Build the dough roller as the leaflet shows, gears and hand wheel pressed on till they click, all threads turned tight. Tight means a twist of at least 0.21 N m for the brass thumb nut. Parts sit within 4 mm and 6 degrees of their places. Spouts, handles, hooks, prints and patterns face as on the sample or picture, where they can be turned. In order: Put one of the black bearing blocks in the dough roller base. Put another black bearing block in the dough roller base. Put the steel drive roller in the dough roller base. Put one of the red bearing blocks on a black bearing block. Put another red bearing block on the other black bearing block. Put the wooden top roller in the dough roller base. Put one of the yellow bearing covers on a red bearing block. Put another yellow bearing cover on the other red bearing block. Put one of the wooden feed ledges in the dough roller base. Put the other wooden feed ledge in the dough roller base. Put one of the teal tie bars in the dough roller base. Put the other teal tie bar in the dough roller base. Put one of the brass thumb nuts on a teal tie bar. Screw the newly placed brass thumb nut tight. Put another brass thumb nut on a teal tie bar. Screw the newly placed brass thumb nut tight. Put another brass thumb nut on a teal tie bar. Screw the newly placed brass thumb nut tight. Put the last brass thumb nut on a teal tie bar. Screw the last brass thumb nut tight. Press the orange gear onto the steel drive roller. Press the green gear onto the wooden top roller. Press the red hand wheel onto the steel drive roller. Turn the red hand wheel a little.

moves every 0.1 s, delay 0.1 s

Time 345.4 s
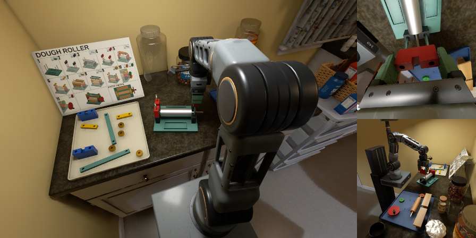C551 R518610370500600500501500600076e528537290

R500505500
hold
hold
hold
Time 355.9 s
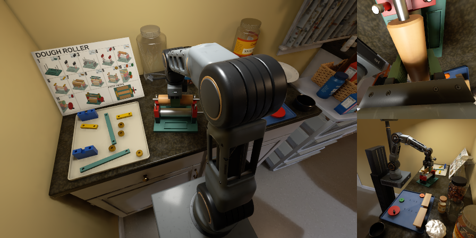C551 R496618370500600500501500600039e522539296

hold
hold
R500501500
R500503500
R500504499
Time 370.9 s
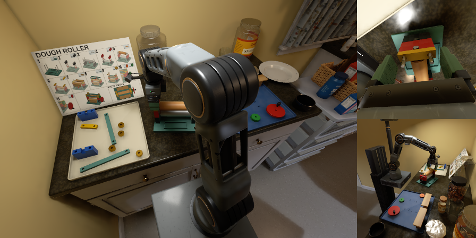C551 R474616370496600500498500600085e515541300

R470481495500484497500
R467490494501482497500
R466497494501482498500
R466499495501482498500
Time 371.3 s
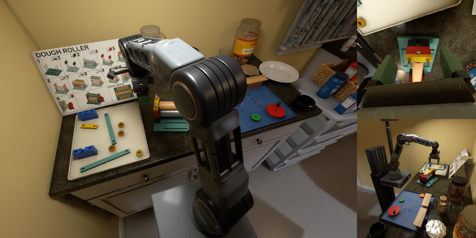C551 R462608368500600501476499597085e510542300

R466500495501482497500
R466500495501482497500
R467500495501482498500
R467500495502482498500
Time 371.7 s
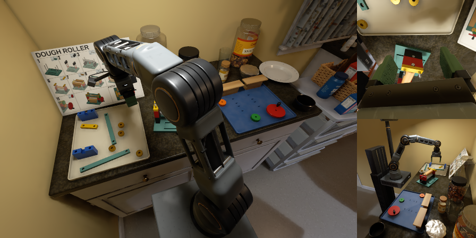C551 R448607366504600502451500587085e502546303

R466501495502482498500
R466501495502482498500
R466500495502483498500
R466500495502483499500
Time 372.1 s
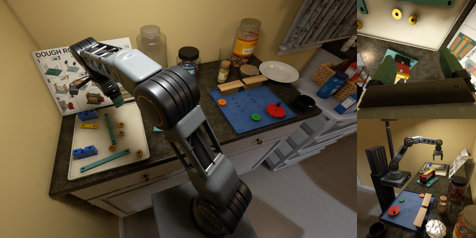C551 R433607364506600506429500571085e493552305

R466502495502482499500
R466508496502482499500
R466514495503482499500
R466523495503482499500
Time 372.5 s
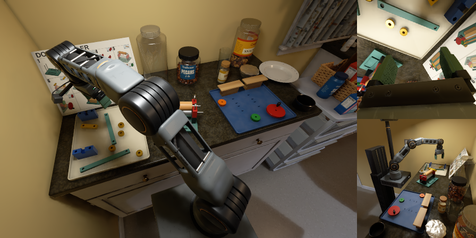C551 R418609361506599511413500550085e484559307

R466529495503482499500
R467535496503483499500
R469537496503484500500
R473533496502486500500
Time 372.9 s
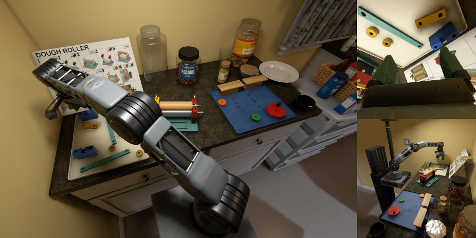C551 R404620359505598517403500525085e474570307

R479527497502489500500
R487522499501493501500
R495516500
R499508500
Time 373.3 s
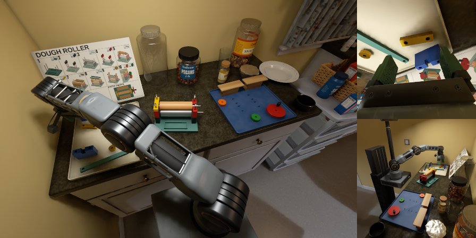C551 R394633358502598520400500508085e468580308

R500503500500500500500
hold
hold
R501505500500499500500
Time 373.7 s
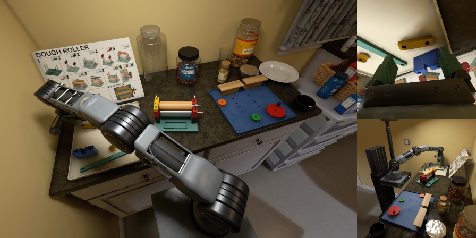C551 R394635358501598520400500508085e467581308

R501511499
R500518499
R500522500
R500520500
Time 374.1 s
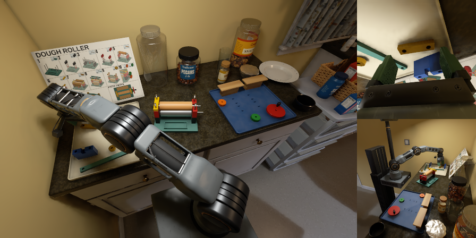C551 R394640358501598520400500507085e467581308

R501514500
R501507500
hold
hold
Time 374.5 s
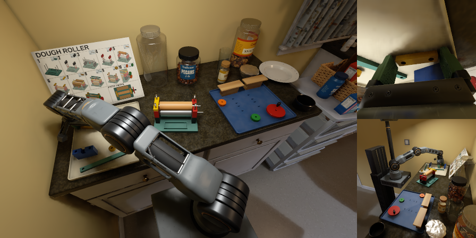C551 R394646358501598520400500507085e467582308

R500500500500499500460
R500500500500499500460
R500500500500500500460
hold
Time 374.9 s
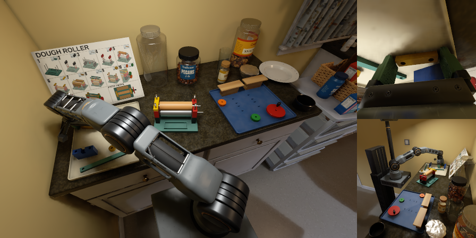C551 R394646358501598520400500506085e467582308

R500500500500500500460
R500500500500500500490
R500500500500500500490
R500500500500500500490
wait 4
R500492500
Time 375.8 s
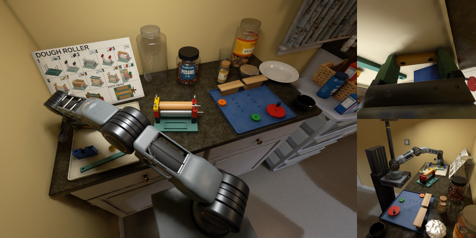C551 R394646358501598520400500506075e466582308

R501483499
R504470497
R507459495
R510452494
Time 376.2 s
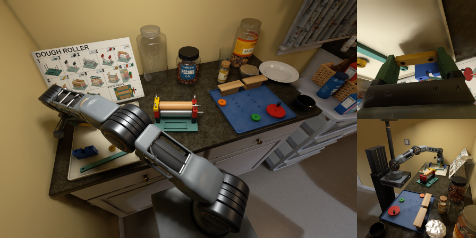C551 R395637357501598520400500506075e468579307

R514450494500501500500
R521452495500504500500
R529458497500508499500
R539471501500512499500
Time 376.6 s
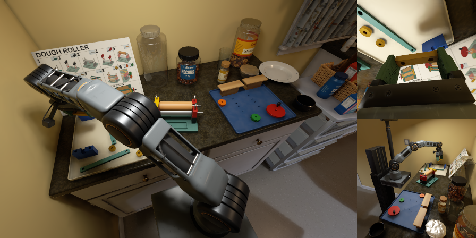C551 R402616355501598520401499510075e474567304

R547484505500516500500
R550493507500518500500
R550496507500518500500
R549497507499518499500
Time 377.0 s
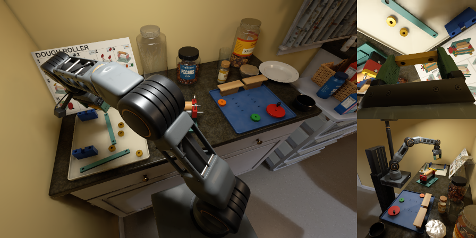C551 R422610357506598519406499533075e487553301

R550497507499519499500
R550497508500519499500
R550497507500518500500
R549497507500518500500
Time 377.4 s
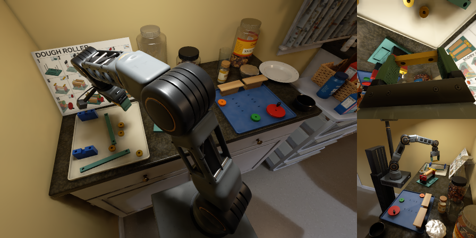C551 R447609360511598516420499561075e503544297

R549497507500518499500
R549497508500518499500
R549497507500518499500
R550497507500519500500
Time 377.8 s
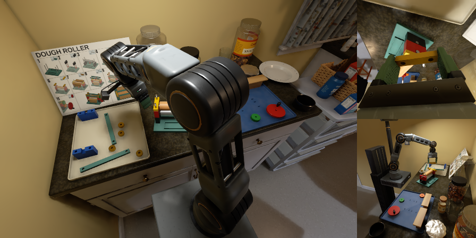C551 R465608363515598513437499578075e510541295

R549497507500519500500
R549497507500518499500
R549497507500518499500
R549497507500518499500
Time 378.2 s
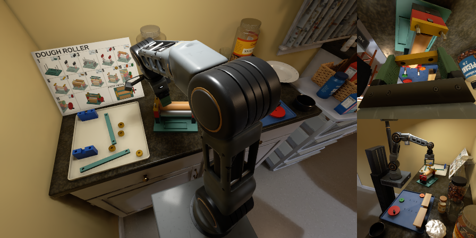C551 R486607366518598508461499592075e518538291

R549497507500518500500
R548497507500518500500
R545497507500517499500
R537500506500514499500
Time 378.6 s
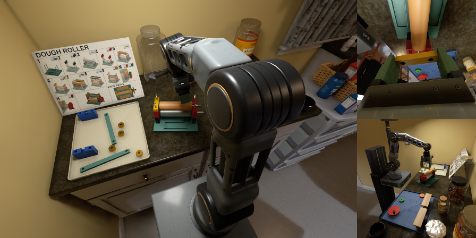C551 R507606369519598503487499599075e524537290

R528503505500510499500
R517508503500506500500
R507512501500503500500
R501509500
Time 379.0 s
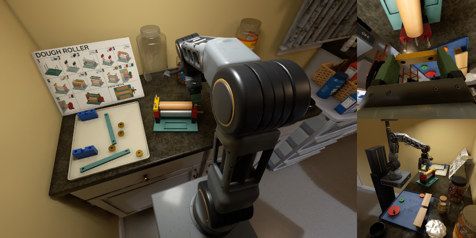C551 R518608370520598500500500600075e526537290

hold
hold
R500500500
R500501501500500502500
R500503501500500504500
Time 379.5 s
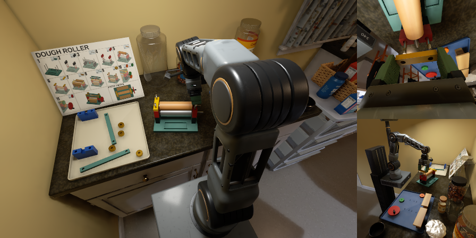C551 R518610370520598500501500600075e526537291

R501504500500500505500
R500505500500500504500
R500505500
R500506500
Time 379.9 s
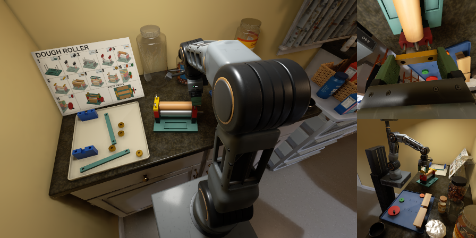C551 R518611370514599500501500600075e526537291

R500506500
R500505500
R500505500
R500506500
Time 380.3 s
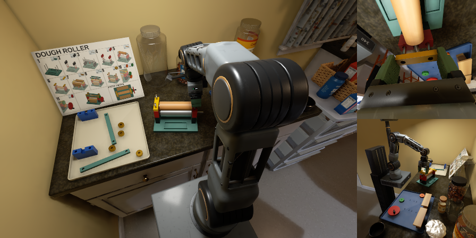C551 R518614370514599500501500600075e526537292

R500506500
R500505500
R500505500
R500506500
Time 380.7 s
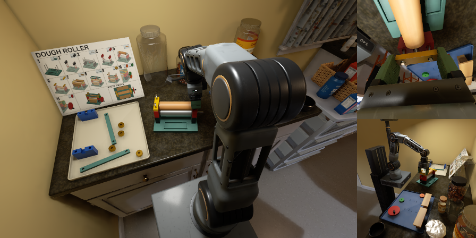C551 R518616370514599500501500600075e526538293

R500506500
R499505500
R499505500
R500506500
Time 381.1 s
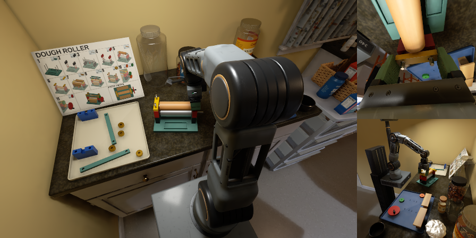C551 R518619370514599500501500600075e526538294

R500506500
R500504500
R499502500
hold
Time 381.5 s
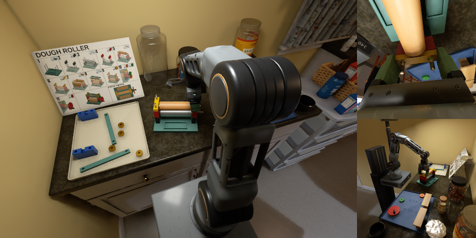C551 R518621371514599500501500600075e526538294

hold
R500501500500500501510
hold
hold
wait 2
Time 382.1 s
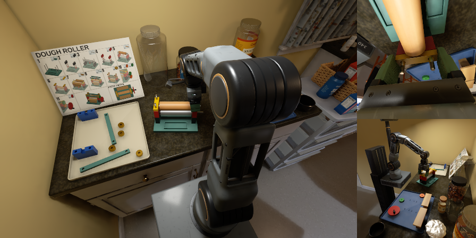C551 R518621370513599500501500600082e526538294

R500500500
hold
hold
R500493500
R501484501
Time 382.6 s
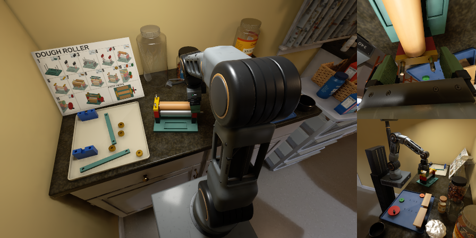C551 R518621370513599500501500600085e526538294

R503474503501499500500
R509470507502498500500
R522479517504496501500
R535493527506494503481
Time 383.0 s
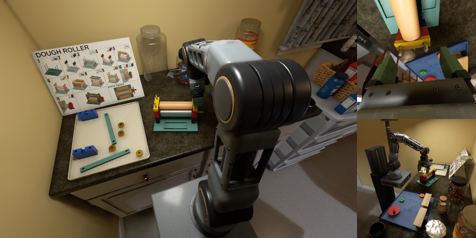C551 R522609374512599504497496600085e527537292

R542500532507493503500
R542500532508492503500
R542500532508492503500
R542501533508493504500
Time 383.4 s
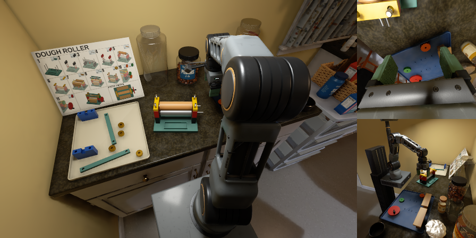C551 R538609386507599514488487598081e530539296

R542501533508493504500
R542501532508492504500
R541506532508492504500
R540512531508493504500
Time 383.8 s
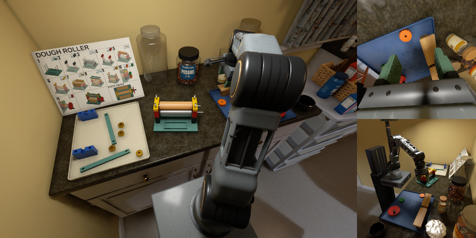C551 R556609400499597525478475594066e537542306

R537520530507493504500
R534526527507494504500
R529529524506495503500
R524526520504496503500
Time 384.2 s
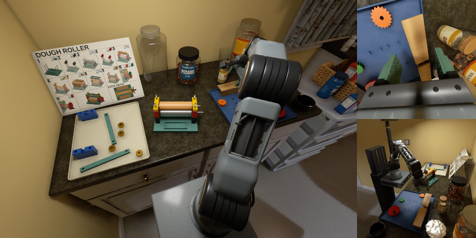C551 R571618412490593534471464589066e546551317

R513521514503497502500
R505516508
R500508503
hold
